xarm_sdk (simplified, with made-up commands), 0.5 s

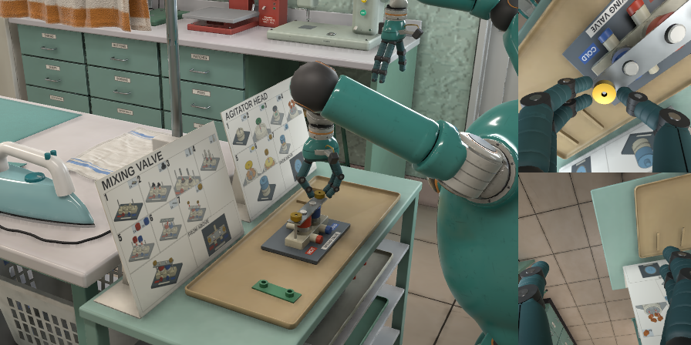R 453 -273 323, 0 0 -100, 0 100 0, 126, tips 0 -75 146, 12 74 147, -12 74 147. L 427 122 107, -1 -2 -100, 59 81 -2, 27, tips 0 23 145, 12 -21 147, -12 -22 146. Base. Camera -342 1385 798, 55 -73 -40, -80 -61 0
right.set_servo_cartesian([452.7, -273.2, 323.2, 180.0, 0.1, 180.0])
right.set_gripper_position(850)
right.move_thumb(0.0, -74.9, 145.6)
right.move_index(11.5, 73.6, 146.7)
right.move_middle(-11.5, 73.6, 146.7)
left.set_servo_cartesian([427.3, 122.1, 106.5, -178.9, 0.2, 144.0])
left.set_gripper_position(185)
left.move_thumb(0.0, 22.8, 145.2)
left.move_index(11.5, -21.5, 146.6)
left.move_middle(-11.5, -21.9, 146.0)
base.move(0.0, 0.0, 0.0)

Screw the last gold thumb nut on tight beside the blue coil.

right.set_servo_cartesian([452.7, -273.2, 323.5, 180.0, 0.2, 180.0])
left.set_servo_cartesian([428.6, 123.4, 106.5, -178.7, -0.4, 106.0])
left.set_gripper_position(32)
left.move_thumb(0.0, 11.4, 141.7)
left.move_index(11.5, -11.1, 143.8)
left.move_middle(-11.5, -13.6, 144.2)
base.move(-0.1, 0.0, 0.0)
